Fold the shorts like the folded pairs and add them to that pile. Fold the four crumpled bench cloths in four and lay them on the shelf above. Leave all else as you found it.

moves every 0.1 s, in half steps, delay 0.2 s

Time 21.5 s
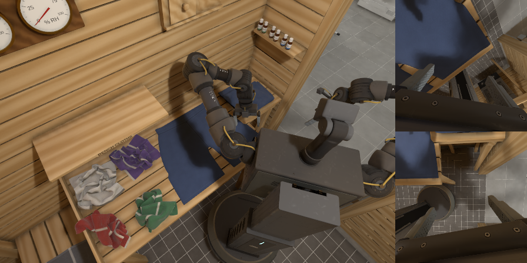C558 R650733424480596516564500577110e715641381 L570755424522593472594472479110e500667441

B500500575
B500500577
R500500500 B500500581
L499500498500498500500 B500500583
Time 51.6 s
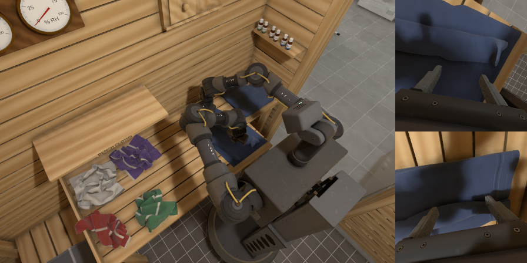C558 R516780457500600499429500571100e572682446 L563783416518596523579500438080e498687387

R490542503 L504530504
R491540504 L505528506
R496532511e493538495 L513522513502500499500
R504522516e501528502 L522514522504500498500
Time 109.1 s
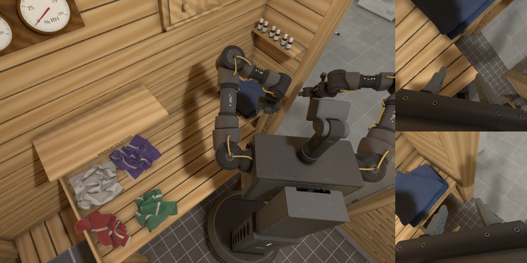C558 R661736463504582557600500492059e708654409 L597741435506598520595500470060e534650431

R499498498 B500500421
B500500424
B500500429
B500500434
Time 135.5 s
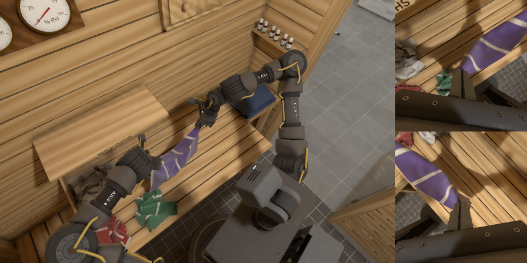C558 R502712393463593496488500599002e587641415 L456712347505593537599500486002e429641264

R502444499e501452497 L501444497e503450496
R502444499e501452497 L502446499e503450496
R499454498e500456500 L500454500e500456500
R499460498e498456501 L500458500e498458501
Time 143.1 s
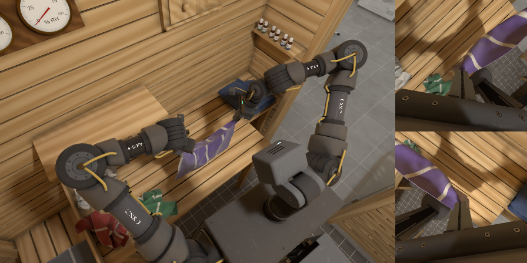C558 R544702396470596503507500600002e625623404 L489702358509596528595500469002e433620304

R516522483500494496500 L518522469495494503500
R518522482500496496500 L521520470495494503500
R517520485500496496500 L520520472496494500500
R511514490 L511512481
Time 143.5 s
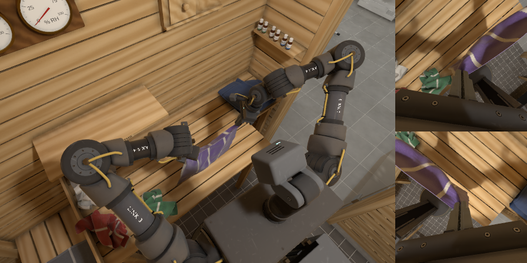C558 R547706392474597501503500600002e624624405 L492706352507597525596500472002e436619306

R503506496499498498500e499496498 L503506492
R499500498 L499500498
hold
hold
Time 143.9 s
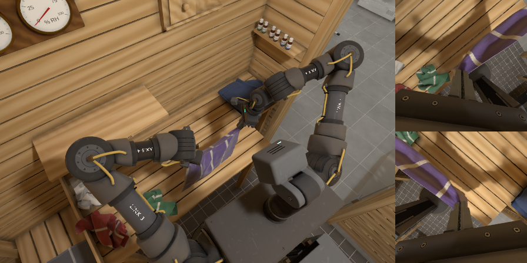C558 R549709391476597500502500600002e624624405 L494709349507597524597500474002e437619308

hold
hold
R501502502 L501500502
hold
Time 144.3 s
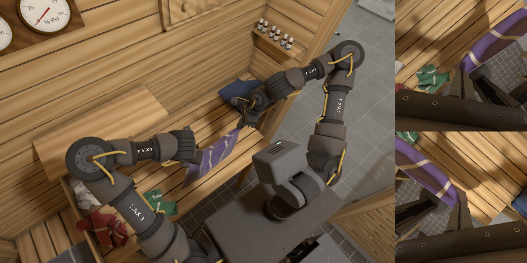C558 R549708391476597500502500600002e624624405 L494709349507597524597500474002e437619308

hold
hold
hold
hold
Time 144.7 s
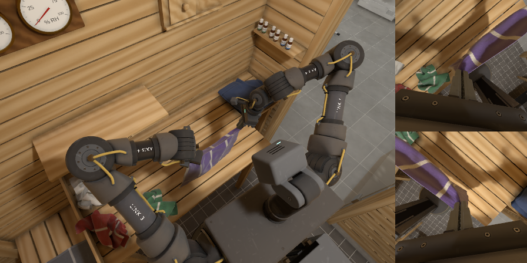C558 R549709391476597500502500600002e624624405 L494709349507597524597500474002e437619309

hold
hold
hold
hold
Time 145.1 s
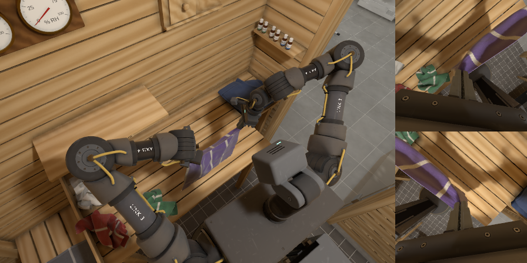C558 R549709391476597500502500600002e624624405 L494709349507597524597500474002e437619309

hold
hold
hold
R498502501 L500500500
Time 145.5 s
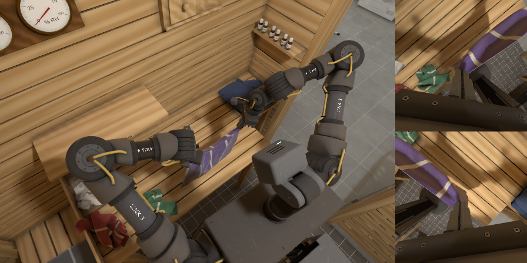C558 R549709391476597500502500600002e624624405 L494709349507597524597500474002e437619309

R496510502 L499510503
R497522504 L497522504
R495528507501500502500 L495528507
R494530510 L493530508503500501500
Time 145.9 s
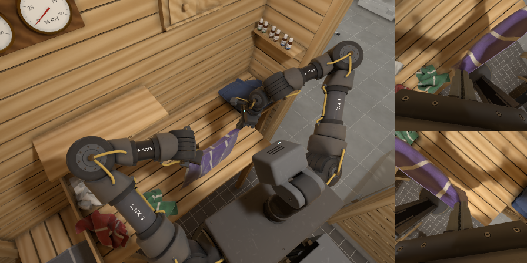C558 R549710391476597500502500600002e623624405 L494710349507597524597500474002e437620309

R494528510 L492528511
R493528508499500503500 L492528511504500500500
R487528513501500506500 L489528514506498499500
R483530520500502509500 L485530519508498498500
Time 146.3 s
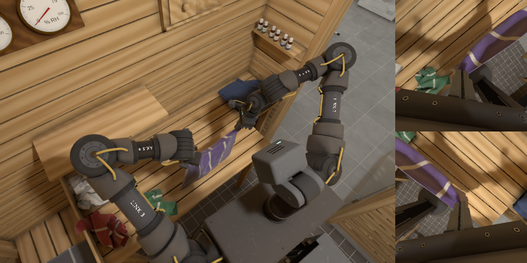C558 R548716393475597501502500600002e622628408 L493716351506597525597500474002e436624312

R481528525501502511500 L481530525508498498500
R480526528501502511500 L479528529510498497500
R479524529501502511500 L478524527510498497500e478528496
R478524527500502509500 L478522527510498497500
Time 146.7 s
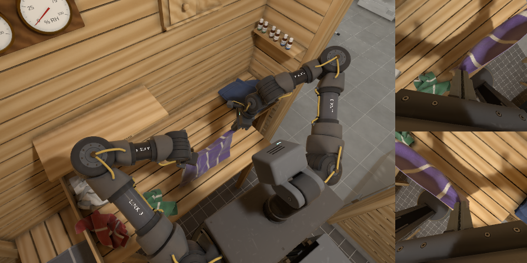C558 R544722397469595501503500600002e622635411 L490721356507595530597500475002e433631314

R479522529500502509500e502522508 L478522527510498497500
R479522529500502509500 L478524527508498498500
R479524529501502511500 L479524529508498498500
R479528529501504511500 L479526529510498497500
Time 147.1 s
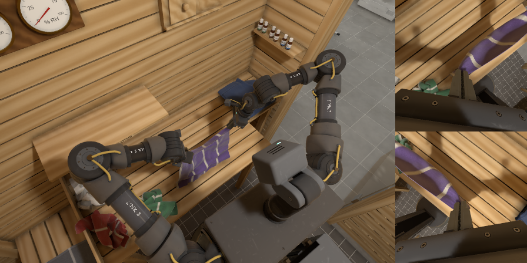C558 R540726403463593501504500600002e622640413 L485726361509593536597500477002e429637313

R479530529501504511500 L477530530511496499500
R477530530501504511500 L476532528511496499500
R477532530503502510500 L477532530511496499500
R477532530503502510500 L477532530510498497500
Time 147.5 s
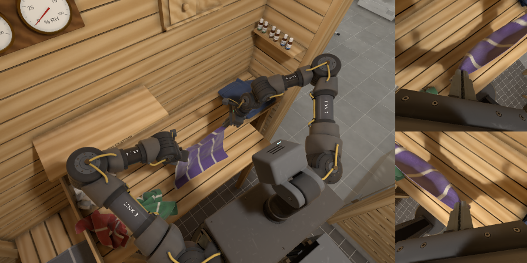C558 R536732408457590503506500600002e623646415 L481732367509590542598500478002e425644312

R477534530501504511500 L477534530510498497500
R478532531501504511500 L477534530510498497500
R479534529500504509500 L477534530511496499500
R479532529501502511500 L477534530511496499500e487538493
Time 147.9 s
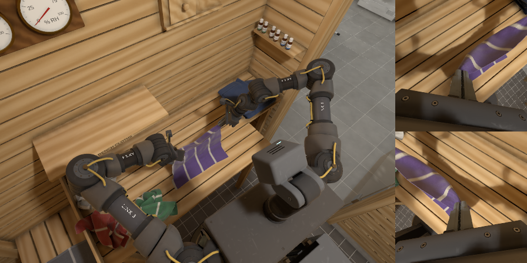C558 R531739414451587504508500600002e622654417 L476739373510587548598500480002e421653311

R479534529501502511500 L478534527511496499500
R479534529501504511500 L476532528510496497500
R476534528503504510500 L478534527510496497500
R476534528503504510500e487530504 L479534529510498497500
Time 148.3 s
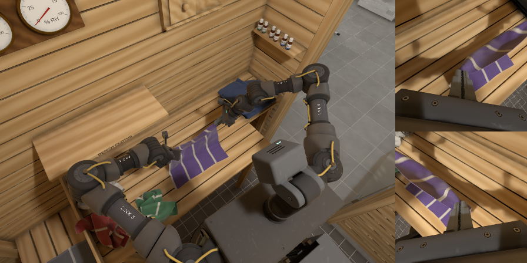C558 R527746420446584505510500600002e622661418 L472745379509584554598501482002e418661310

R479534529501502511500 L479534529511498499500
R480536528501502511500 L479536529511496499500
R480536528501504511500 L479536526511496499500
R481534525500504509500 L481534525510498497500
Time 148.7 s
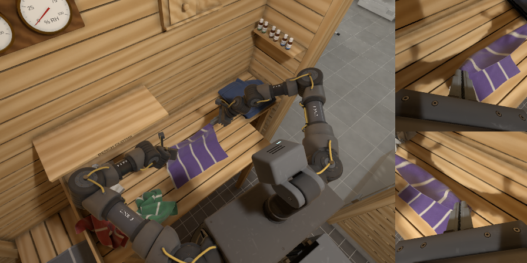C558 R522752426440580507512500599002e620667419 L467752385509580559599500484002e416670308

R488522515501502506500 L488522515506498499500
R494508505 L494508505
hold
hold
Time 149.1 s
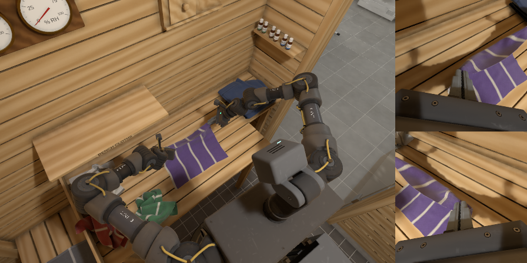C558 R519758430436577509513500599002e618674419 L464758389509577563599500486002e415678306

hold
hold
hold
hold
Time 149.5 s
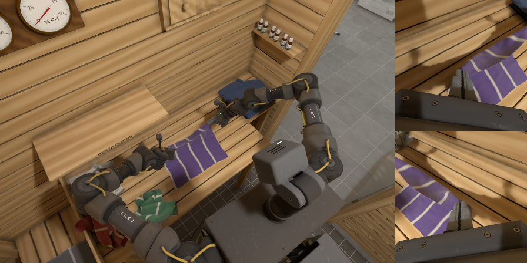C558 R519758430436576509514500599002e618674419 L464758389509577564599500486002e415678306

R504506485499502498500 L501506488500502500500
R507514470 L504514476
R508520458499504498500 L504520467497502499500
R508520458 L504522467497502499500
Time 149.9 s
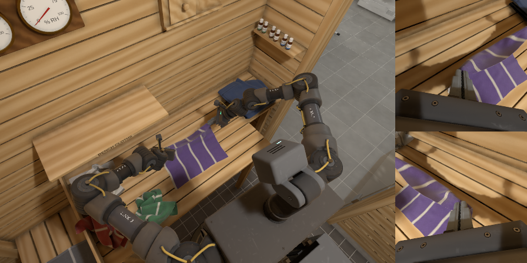C558 R520759429437577509514500599002e618674419 L464759388509577563599500485002e415678305

R511520459499504498500 L504522467497504499500
R512522462 L506522468498504501500
R513524464501504497500e498508501 L509522469498504501500
R513524464 L513524469e496510493
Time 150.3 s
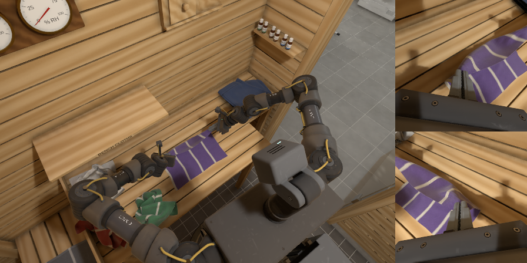C558 R521763421438578510517500599002e619677419 L465763381510578562599500484002e413681302

R516524465499502498500 L513524469497502499500e499512494
R520524468498502496500 L515522472498502501500
R521526471 L518526473498502501500
R521524471 L519524475498502501500
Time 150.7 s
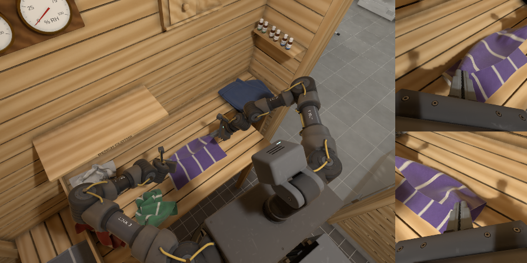C558 R524768414439578511518500598002e619679419 L467767375512579561598500482002e412684300

R521524474499500498500 L519524475497500499500
R519524475 L519524475
R519524475 L521526474498500501500
R521526474501502497500 L521526474498500501500
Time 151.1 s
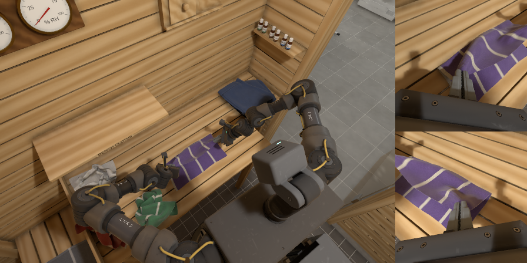C558 R528772408440579511519500598002e621683418 L471772370512579560598500481002e412688299

R519524475 L521524474
R519526475499500498500 L519526475498500501500
R520526477499500498500 L519526475
R518526478 L519526475497500499500
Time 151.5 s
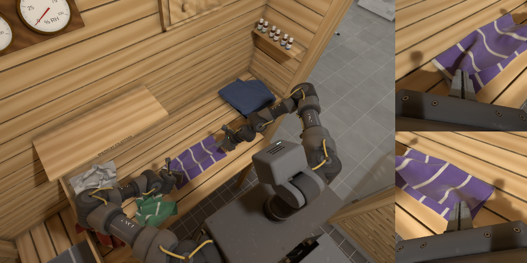C558 R532777403441580512519500598002e623687418 L475777365511580559598500481002e413693298

R516524479 L516524479
R515522481 L513522482e504514500
R512520483 L512520485e504514500
R511520486 L511520486e504518496
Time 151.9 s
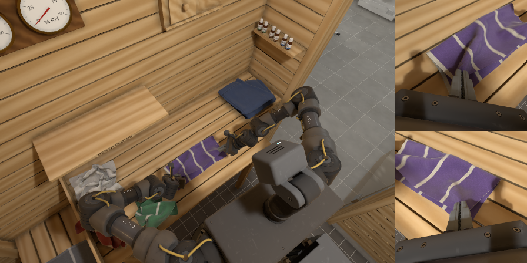C558 R535783399442581511519500598002e624691416 L478782361512581558598500481002e414698297

R510520488 L511520486e505524493
R510518488 L509518487e505522493
R510518488 L509518487e505522493
R509518487 L508518489e505520493
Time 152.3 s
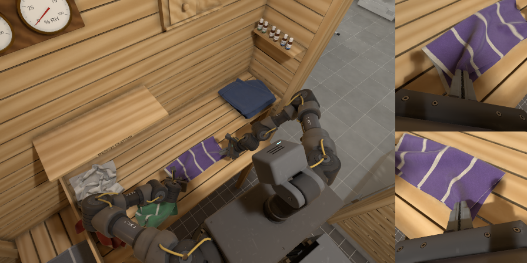C558 R537787396442581511519500598002e626695415 L480786358511581558598500481002e415701297

R505512493 L507512492e504514496
R503506496 Le502504499
hold
hold
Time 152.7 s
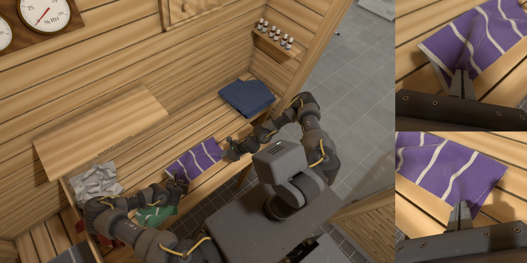C558 R539790394442581511519500598002e627698414 L482789356511581558598500481002e416705295

hold
R500506500 L500508500
R500514500499500498510 L500514500500500500510
R502516499499500498506 L499516498500500500507
R502512499500500500510 L498512496500500500510
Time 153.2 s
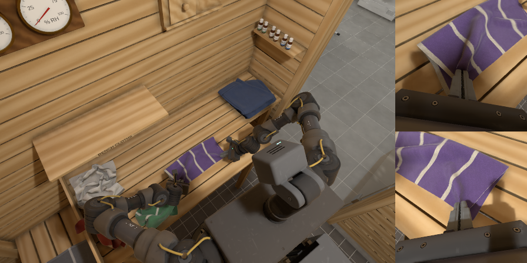C558 R539790394442581511519500598002e627698414 L482790356512581558598500481002e416705295

L499506494
R504502498500500500505 L499502494501500502513
L498500492
R504500500500500500505 L498500492500500500506
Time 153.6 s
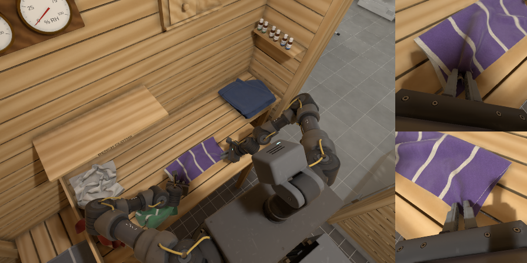C558 R539792394442581511519500598016e626700414 L482792355512581558598500481022e416707294

L498500492
R504500498500500500504 L498500492500500500507
R504500498 L498500492
R504500498500500500508 L499500494500500500511
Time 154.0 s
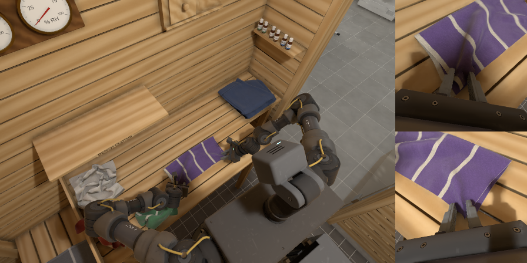C558 R540792394442581511519500598025e627700414 L481792354511581558598500481034e416708293

R506498499 L498498492
R506494499 L500494491
R508474498 L499474489
R506454499 L498454492
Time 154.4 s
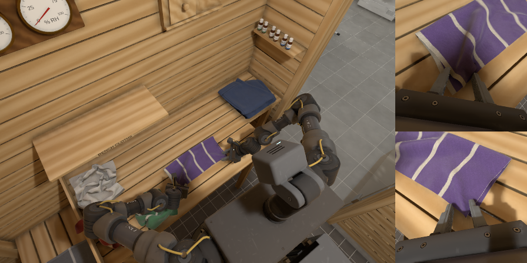C558 R541792394442581511519500598033e628700413 L481792352511581558598500481046e415708292

R506440499 L497440495
R504442498 L498442496
R502460499 L500460500
hold
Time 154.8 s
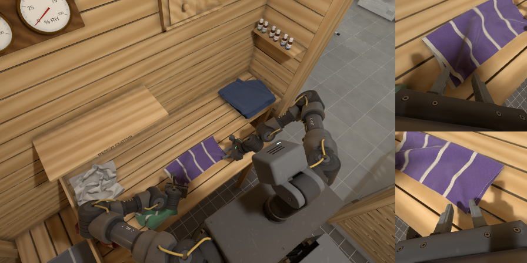C558 R542783394442581511519500598033e631695414 L481783351511581558598500481046e413703291

hold
hold
hold
hold
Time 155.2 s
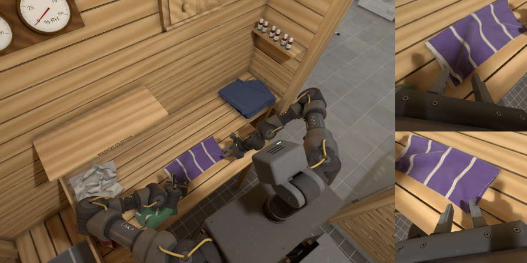C558 R542780394442581511519500598033e632692414 L481780351511581558598500481046e412698293

R478492509496508493503 L510492506498490501500
R457484517491518487507 L519484515497480499500
R441480525489524483500 L523480524497474499500
R443486524488526481505 L524484526497472499503
R442488522490526480500 L528486524498472501500
